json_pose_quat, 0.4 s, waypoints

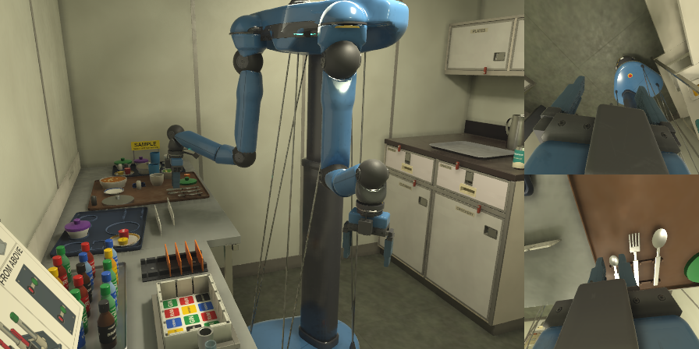R 250 -518 946, 6 -3 -100, -39 -92 0, 26. L 246 453 960, 0 0 -100, 34 -94 0, 94. Base. Camera 1083 988 1445, -64 -72 -26, -75 67 -1
{"right": {"position": [0.250, -0.518, 0.946], "rotation": [0.006, 0.979, -0.200, 0.033], "gripper": 0.026}, "left": {"position": [0.246, 0.453, 0.960], "rotation": [0.001, 0.985, 0.174, 0.000], "gripper": 0.094}, "base": [0.000, 0.000, 0.000]}

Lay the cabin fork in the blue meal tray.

{"right": {"position": [0.176, -0.541, 0.938], "rotation": [0.000, 0.978, -0.210, 0.003]}}
